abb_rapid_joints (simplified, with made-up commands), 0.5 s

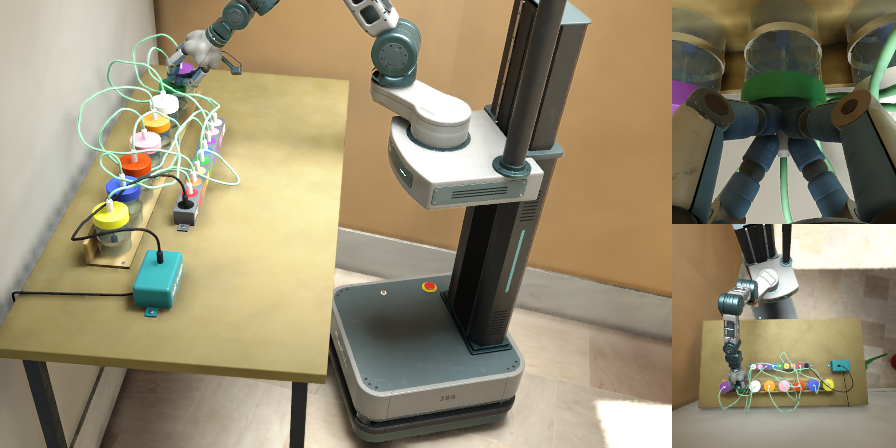R joints 61 -35 31 103 -2 5 -47, 655 -377 126, 60 -25 -76, 77 44 46, 11, tips 0 -13 154, 10 0 153, 0 17 156, -18 0 156. Torso joints 581. Base. Camera 734 1453 1049, -23 -76 -61, -97 24 6
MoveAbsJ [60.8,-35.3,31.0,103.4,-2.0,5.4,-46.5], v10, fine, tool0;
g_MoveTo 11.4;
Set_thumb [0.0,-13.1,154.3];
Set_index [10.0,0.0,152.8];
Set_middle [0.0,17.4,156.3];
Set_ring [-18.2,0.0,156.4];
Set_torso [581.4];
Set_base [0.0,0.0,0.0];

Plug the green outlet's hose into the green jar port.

MoveAbsJ [60.6,-35.1,31.6,103.2,-2.0,5.5,-46.6], v20, fine, tool0;
g_MoveTo 0.0;
Set_thumb [0.0,-6.1,150.9];
Set_index [0.5,0.0,147.4];
Set_middle [0.0,-0.2,147.2];
Set_ring [-0.6,0.0,147.2];
